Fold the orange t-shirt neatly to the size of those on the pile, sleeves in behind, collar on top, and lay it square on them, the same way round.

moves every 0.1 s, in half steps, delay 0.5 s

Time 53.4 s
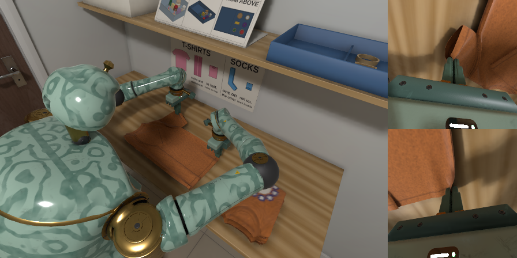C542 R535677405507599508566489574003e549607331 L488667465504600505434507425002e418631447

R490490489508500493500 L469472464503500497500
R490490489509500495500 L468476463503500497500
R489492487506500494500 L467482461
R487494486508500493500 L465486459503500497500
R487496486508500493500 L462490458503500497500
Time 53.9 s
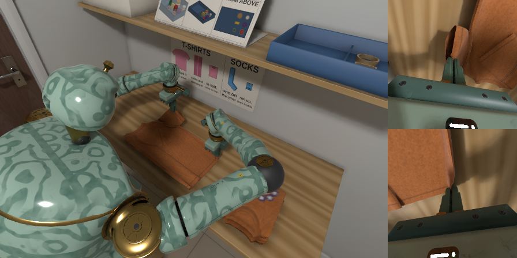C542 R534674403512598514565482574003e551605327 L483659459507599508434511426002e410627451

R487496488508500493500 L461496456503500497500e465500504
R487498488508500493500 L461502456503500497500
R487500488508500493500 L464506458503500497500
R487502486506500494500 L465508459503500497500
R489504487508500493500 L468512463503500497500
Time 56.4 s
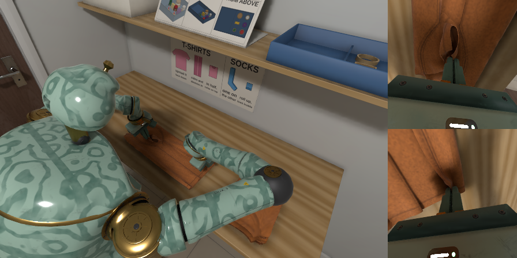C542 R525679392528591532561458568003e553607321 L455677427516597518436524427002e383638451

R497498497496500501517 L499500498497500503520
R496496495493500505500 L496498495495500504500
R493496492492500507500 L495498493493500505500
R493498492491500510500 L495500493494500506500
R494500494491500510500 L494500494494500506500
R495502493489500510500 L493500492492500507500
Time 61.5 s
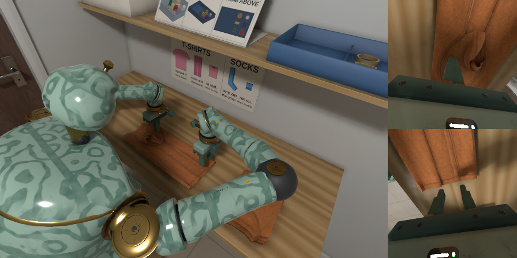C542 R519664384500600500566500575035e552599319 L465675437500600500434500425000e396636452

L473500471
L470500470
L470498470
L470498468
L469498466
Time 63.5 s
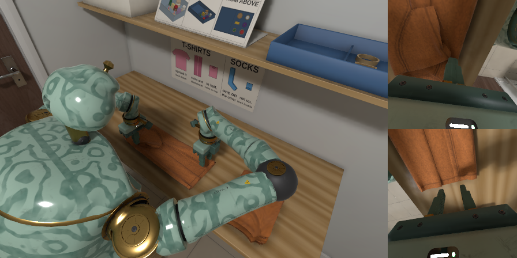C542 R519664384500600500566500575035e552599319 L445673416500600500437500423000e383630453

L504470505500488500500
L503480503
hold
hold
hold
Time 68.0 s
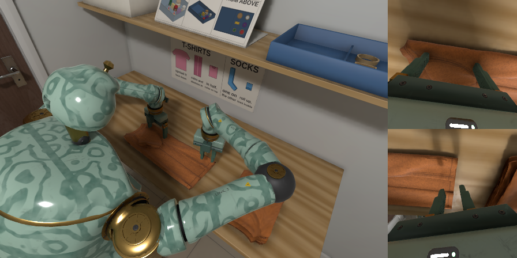C542 R521662387500600500592500460032e553603321 L466679439499600500575500433100e395624454

R501498502500522500500 L508498512
R501498502499520498500 L510498511
R500498500501520497500 L510498511
R500498500502522499500 L510500509
R500498500500520500500 L507500508
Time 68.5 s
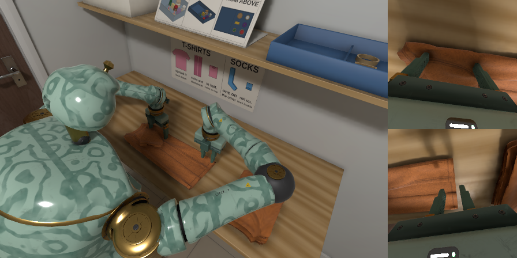C542 R522662387500600500581500441032e553604321 L467680440500600500575500433100e396624454

R500498500500520500500 L506498506
R500498500500518500500 L503490503
R500498500500518500500 L500482500
R500498500500516500500 L500472500
R500498500500516500500 L500466500499500498496
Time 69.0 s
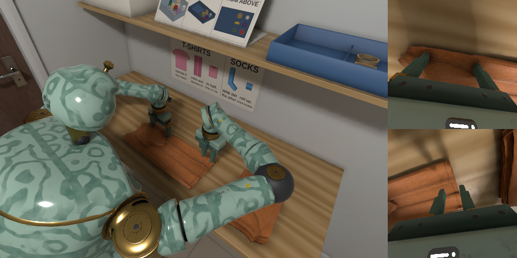C542 R522661387500600500568500427032e553604321 L469680443499600500575500434100e398624454

R500498500500516500500 L499462498
R500498500500514500500 L498460494500502500486
R500498500500514500500 L500460487501506502500
R500498500500512500500 L500462483500510500485
R500500500502512499500 L500466481500514500500
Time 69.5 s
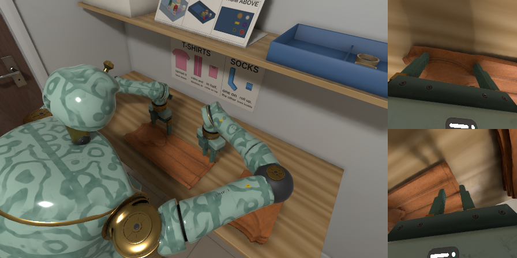C542 R522661388500600500554500416032e553605321 L470674443500600500575500433096e398621454

R500498500502510499500 L500468481500514500490
R500498500500510500500 L500472481500512500500
R500498500500508500500 L501480485500510500500
L499490492
R499498498500502500500
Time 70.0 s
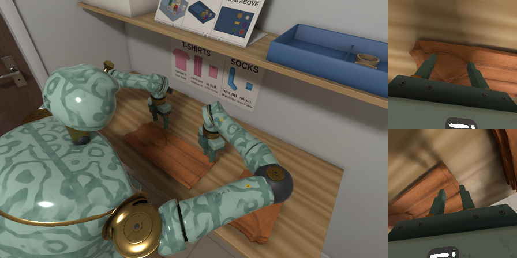C542 R523661388500600500545500411032e553606321 L470665440500600500570500429070e399615454

L499498498
hold
hold
hold
B500497503
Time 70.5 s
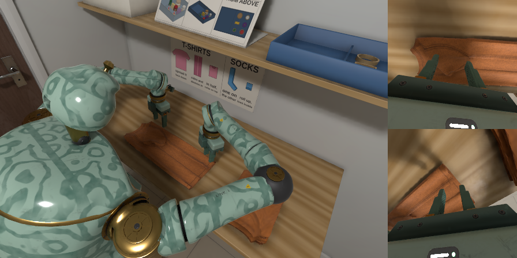C542 R523661388500600500540500408032e553606321 L470661438500600500565500424060e399613454

B499489514
B497476529
B496464545
B495454557
B495447566
B495443571
B495442573
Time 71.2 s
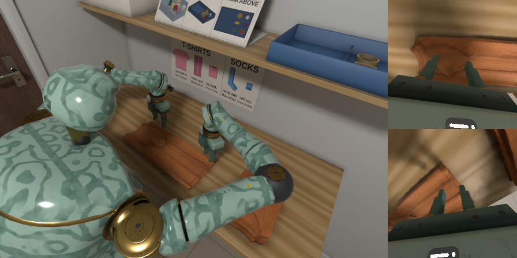C542 R523661389500600500542500409032e556606323 L469661437500600500567500426060e397613450

B495444570
B495449563
B495457553
B496468539
B498481523
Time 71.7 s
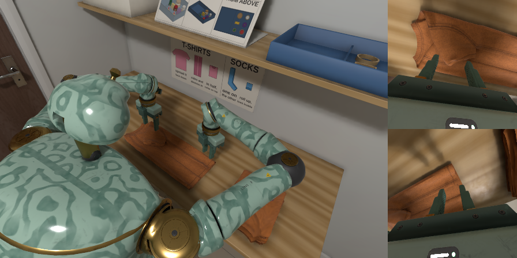C542 R522661393500600500561500421032e569606337 L459661428500600500582500442060e385613423

hold
R498500501
hold
hold
hold
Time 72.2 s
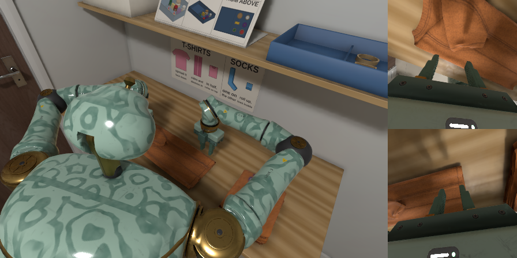C542 R520661396500600500575500434032e576606349 L452661418500600500591500459060e381613403

hold
R499500498 L509498490500502500500
R502502499 L521498480500504500496
R504506499 L530500470500506500500
R504508499 L535500467500508500500
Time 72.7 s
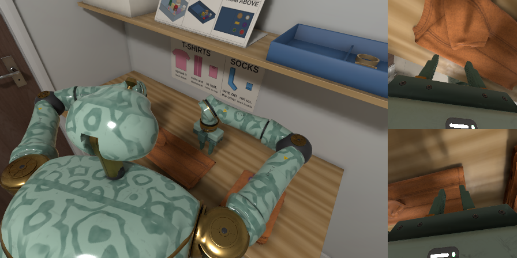C542 R520661396500600500575500434032e576606349 L452661418500600500591500459060e381613403

R502508499 L541502460500510500497
R504508499500500500503 L546502456500510500494
R504508499 L549502453500510500500
R504510499 L552502450500510500500
R504510499 L556504447500510500500
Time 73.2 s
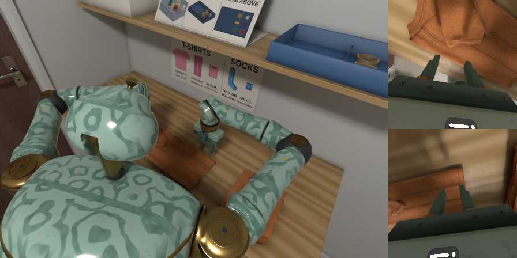C542 R521662396500600500575500434032e577607349 L456661414500600500590500456056e385612404

R506512498 L557506444499510498495e559506505
R506512500 L559506444499510498500e563508504
R504512501500500500503 L559506444499510498500e566506500
R504512499 L559508444500510500500e569502497
R506510498 L557512444500510500497e568504493
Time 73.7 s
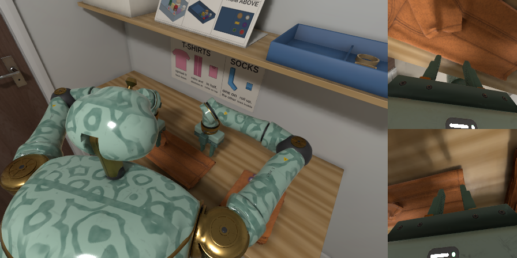C542 R522665396500600499575500434035e577608349 L470662401499600500585501448050e398610406

R506510498 L556516447500508500500e564508490
R504510499 L552518448499508498500e562512489
R504510499 L547518452499506498500e556514489
R504510501 L544520455501506497500e552516486
R503506501502500499500 L539518461502506499500e548514485
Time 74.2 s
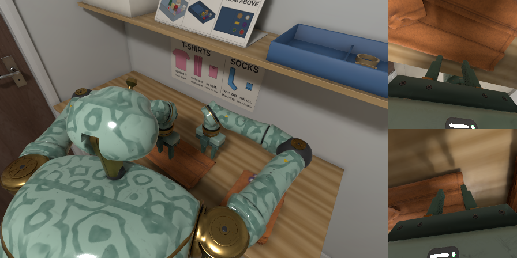C542 R523668396500600499575500434038e578610348 L485665387499600500580501440042e416612406

R502506499 L534516465500506500500
R501506497 L528516471
R502504499 L524512477499502498500
L514506485
R499500498
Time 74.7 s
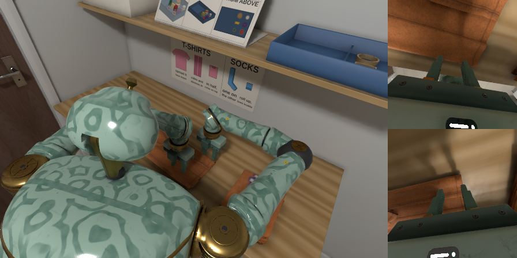C542 R524671397500600499575500434038e579611348 L497669376500600500577500436042e431615402

hold
hold
R498504501 L499504496
R496510501 L501510496
R497514503 L501514496
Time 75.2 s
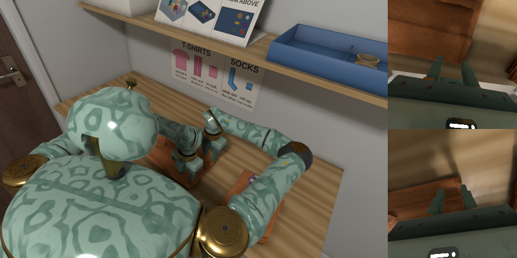C542 R525672397500600500575500434038e579612347 L503672370500600500575500434042e437617400

R497516503 L502516495
R497518503 L502518495
R496518501 L501520496
R498518501 L499518498
R500516500 L499516498
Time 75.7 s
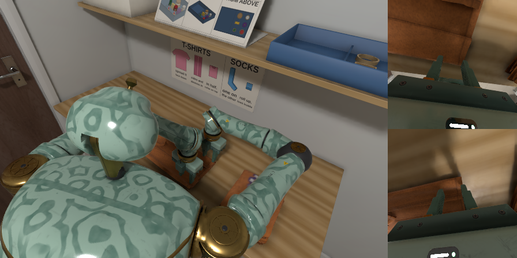C542 R524674397500600500575500434038e578613348 L503674369500600500575500434042e437618400

R500512500 L499514498500500500497
R499510498 L499512498
R499508498 L500508500
R499506498 L500506500
hold
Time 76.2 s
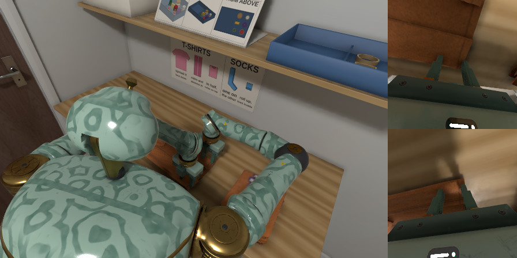C542 R524679398500600500575500434038e578616349 L503679369500600500575500434042e437621400

R500504500
hold
hold
R499504498500500500497 L499504498500500500497
hold
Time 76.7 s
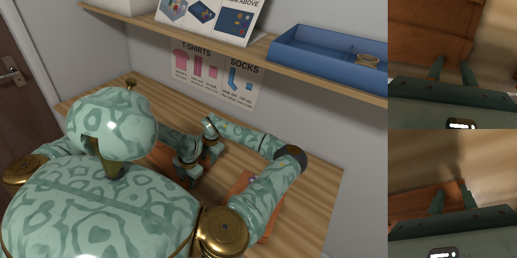C542 R524681398500600500575500434038e578617349 L503681369500600500575500434039e437623399

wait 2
R500504500500500500497 L498506501501500502496
hold
R502504499500500500497
R502504499500500500495 L498504501500500500495
hold
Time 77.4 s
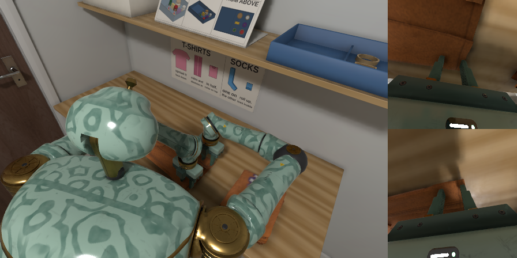C542 R524681398500600500575500434035e578617349 L503681368501600500575500434036e437623399

R500504500498500501496 L500506500500500500496
hold
R499506498500500500497
hold
R501504497500500500497 L499504498501500502495
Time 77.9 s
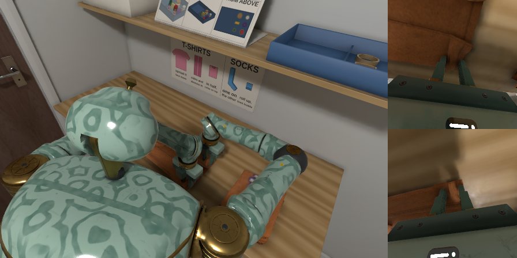C542 R524681398500600500575500434025e578617349 L503681369501600500575500434025e437623399

hold
hold
L498506501
R500504500499500498496 L498506501500500500495
hold
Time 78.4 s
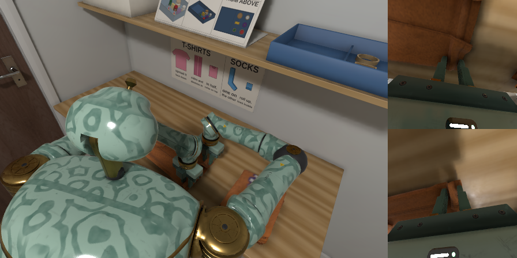C542 R524681398500600500575500434020e578617349 L503681368500600500575500434021e438622399

hold
hold
R502504499500500500496 L499506498498500501495
hold
hold
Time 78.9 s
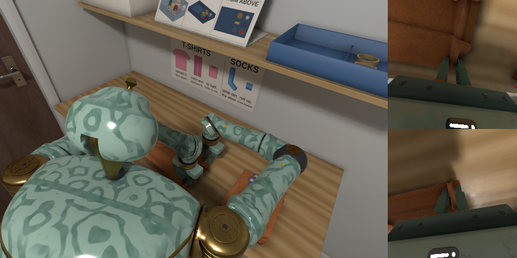C542 R524681398500600500575500434016e577617349 L503681369500600501575500434017e438622399

hold
R500506500500500500493 L498506501500500500493
R500506500500500500493 L498506501500500500493
L499506498
hold
hold
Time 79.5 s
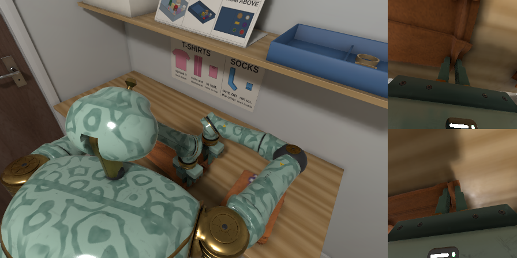C542 R524680398500600500575500434014e578617349 L503681368500600500575500434013e437623399

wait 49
R500496500 L498498501
R498488501 L496488501e498498501
R497478503 L496478501
R495468504 L495470504
R493464505 L493464505
R490462508 L492460507
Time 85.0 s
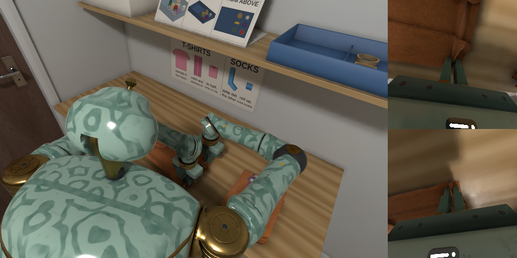C542 R524680398500600500575500434008e577617349 L503681369500600500575500434008e437622400

R488460508 L488460508
R487458511 L486460509
R485460512 L485460512
R484460514 L484460514
R482464515 L482462515e479478505
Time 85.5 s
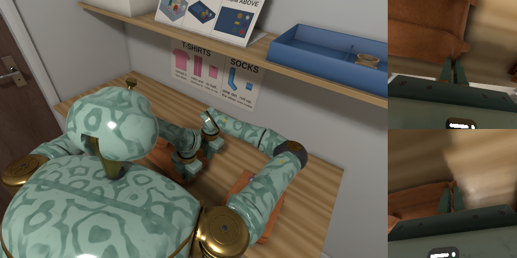C542 R522672399500600500575500434008e576613350 L501672370500600500575500434008e436617400

R480466515 L480466515e479482505
R480470515 L479470514e479484505
R482474515 L481474513
R485478512 L485478512
R486484509 L488484508
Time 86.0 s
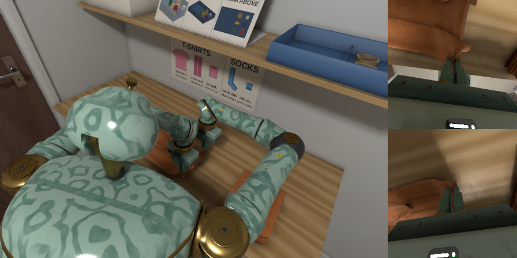C542 R518662403500600500575500434008e572607353 L497662374501600500575500434008e431609402

L493490505
hold
R500498500
hold
hold
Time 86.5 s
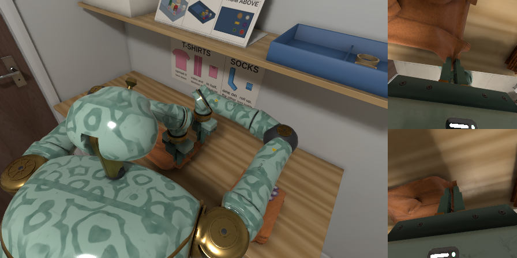C542 R514656406500600500575500434008e567603356 L493656377500600500575500434008e426605403

B501503500
B504509500
B508517500
B511523500
B513529500
B515534500
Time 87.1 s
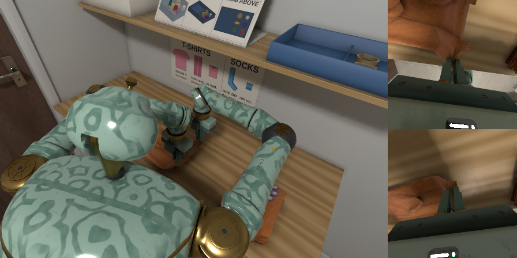C542 R513656407500600500575500434008e567603357 L493656377500600500575500434008e425605403

B517539500
B519542500
B520543500
B520544500
B519544500
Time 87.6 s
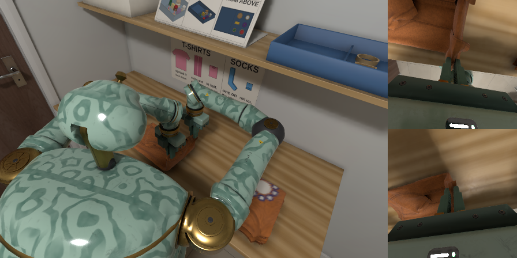C542 R505656414500600500575500434008e556603366 L484656385500600500575500434008e414605412

B518542500
B517538501
B516534501
B513529500
B510523500
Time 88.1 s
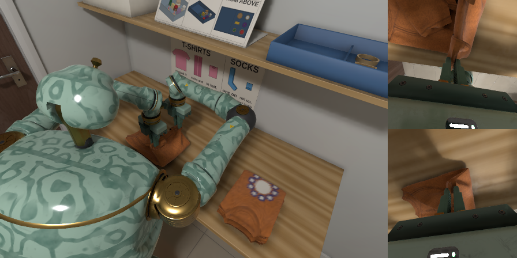C542 R486656430500600500575500434008e537603382 L465656401500600500575500434008e396605428

B507516500
B505509500
hold
hold
hold
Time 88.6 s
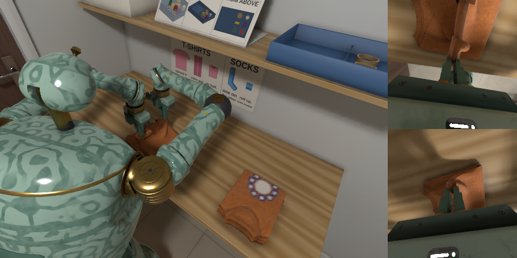C542 R471656443501600500575499434008e523603394 L450656414500600500575500434008e382605440

hold
hold
hold
hold
hold
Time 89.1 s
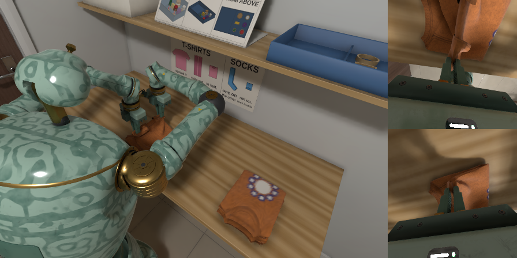C542 R468656445500600500575500434008e522603396 L448656416500600500575500434008e380605442

R496502501499500498500 L496502501499500498500
R491506505497500497500 L491508505496500495500
R487510507494500494500 L486512507494500494500
R486512509493502492500 L486514507494500494500
R484516510493502492500 L484516510493500492500
R482518510493500492500 L482518510492500490500
R482520510492500490500 L481522511490500491500
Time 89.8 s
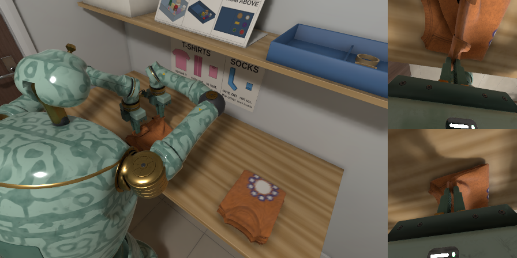C542 R468656445501600499575499434008e520603397 L447656416501600500575499434008e378607442

R482522510492500490500 L482524510490500491500
R482524510492500490500 L482526510490500491500
R484526510492500488500 L482526510492500490500
R484526510492500488500 L484526508492500490500
R486526507492500490500 L486528507492500490500
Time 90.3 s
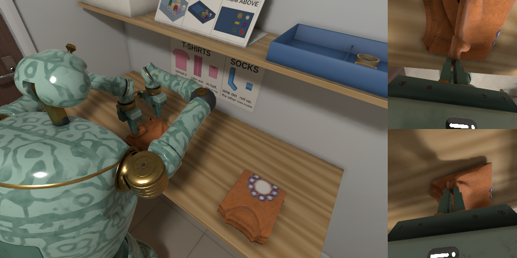C542 R463661448509599492574488434008e511603402 L443661419509599492574488434008e369615445

R487526507493500492500 L487528507490500491500
R489526506493500492500 L487526505492500490500e467548490
R489524506493500492500 L489524504493500492500
R491520503495500493500 L491522503494500494500
R494516502496500495500 L493518505496500495500
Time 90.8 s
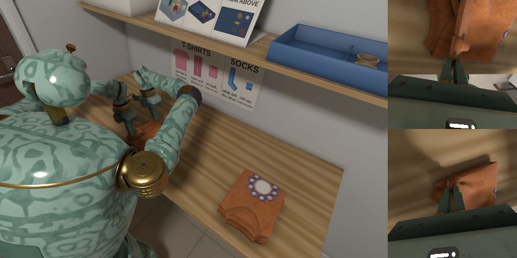C542 R459668451518597485573477436008e499605407 L439668422517597485573477435008e358626445

R496512501496500495500 L494516502497500497500
R496508501
hold
hold
hold
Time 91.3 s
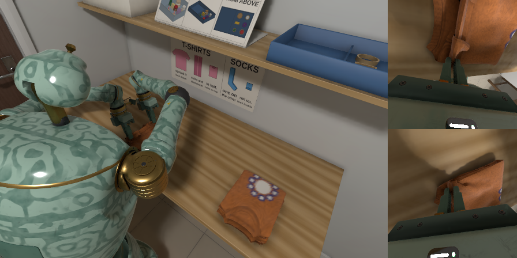C542 R457674452524595479571468437008e490609410 L436674423524595478571468437008e352636442

R498496501500500500506 L498498501499500498507
R497494503500500500516 L496494501499500498517
R495490504 L494490502
R494488502500500500514 L495488504500500500514
R496484501 L497486503
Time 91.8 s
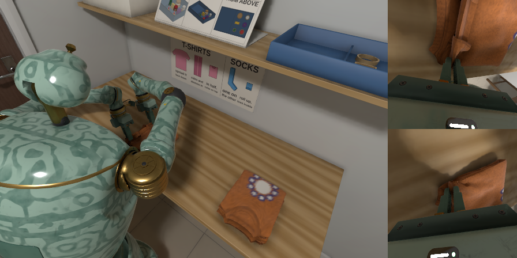C542 R456676453526594477570466438008e488609410 L436676424525594477570466438008e351637442

R498484501500500500516 L498484501500500500516
R500482500 L499482498
R500482500500500500516 L499482498501500502516
R500486500 L500486500
R499490498500500500505 L500490500500500500505
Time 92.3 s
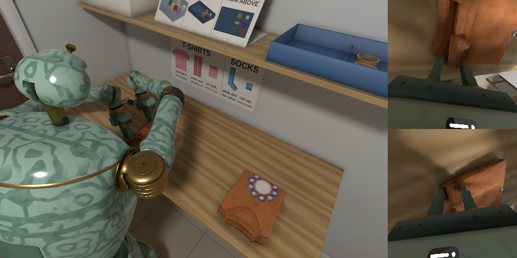C542 R455674454526594477570466438038e487608411 L435674424526594477570465438039e349635442

hold
hold
hold
hold
hold
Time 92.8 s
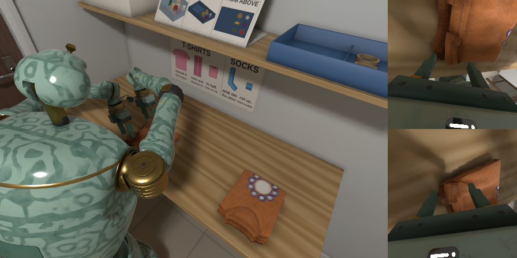C542 R455670454526594477570466438075e486606410 L435670425525594477570466438076e350632443

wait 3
R504504494503500503500 L505504496503500503500
R509510488506500506500 L508510493506500506497
R511514488510500509500 L510512492510500509500
R509514490510500509497 L509512495510500509500
R506512492508500510500 L505512496507500508500
R504512492507500508500 L504512499507500508500
R502510495507500508500 L502510499508500510500
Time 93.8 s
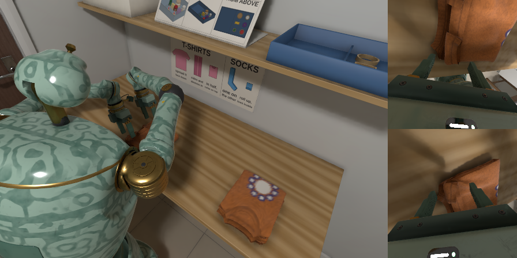C542 R456670453524594478571467437075e490606410 L435671424524595478571468437076e352632443

R499508498508500510496 L500510500508500510496
R496508501508500510500 L496508501507500508500
R493510505507500508500 L493508505509500507497
R488508508507500508500 L488506508509500507500
R484506510507500508495 L485506512507500508500
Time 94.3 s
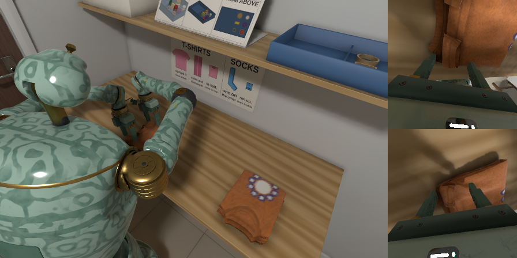C542 R458674451517598486573478435072e500609408 L437674424516598485573478435073e358630444

R483504512506500506500 L483504512505500507500
R484502514506500504500 L483502512504500505495
R484500514 L484500514503500503500
R482500515503500503495 L482500515503500503497
R482500515 L480500515e483504500
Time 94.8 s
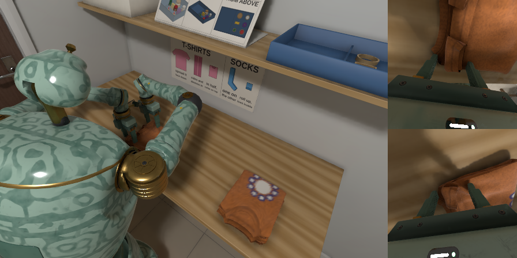C542 R455677453508599493574489434063e503613407 L435677425508599493574489434065e360627444

R480500515503500501497 L480500515503500501497e482506498
R478500516503498501500 L480500515503500501500
R479500518503500503496 L478500516503500503497
R479500520503500503500 L477502519
R478500521503500503497 L478500521501500504496
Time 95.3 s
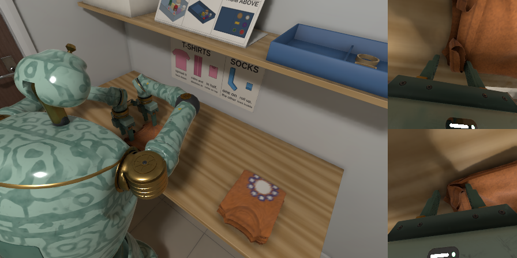C542 R452677456505600496574493434058e500614408 L431677429505600496575493434057e356626444

R477500519 L477500519
R480500515503500503497 L480500515503500503500
R487500511 L485500512
R492498507 L492496507503500503496
R495490504503500501500 L495490504
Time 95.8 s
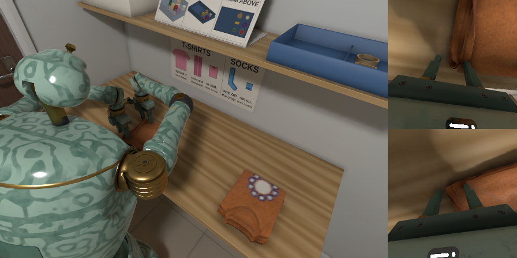C542 R446677461503600497575496434048e493615410 L425678434503600497575496434047e351626444

R496482501503500503497 L496482501
R498476501 L498478501503500501500
R500474500 L499476498
R503474497 L504474494
R507474491 L508472493500500500497
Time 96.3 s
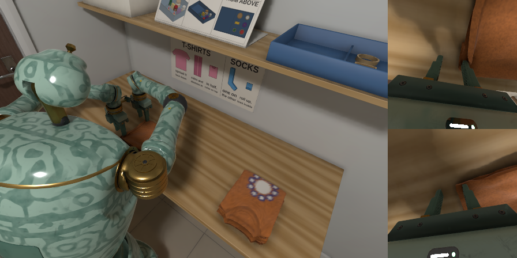C542 R442677465501600499575498434045e489615410 L422678437501600499575499434043e349625444

R514472485 L514472487
R519468483 L521470482
R524468477 L524468477e529480503
R525468474 L526468476
R527468474 L527470474
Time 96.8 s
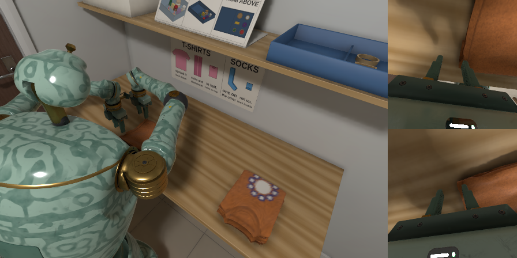C542 R442672465500600500575500434042e491612410 L422672437500600500575500434043e350620444

R526470476 L527470476
R517480483 L519480483
hold
hold
hold
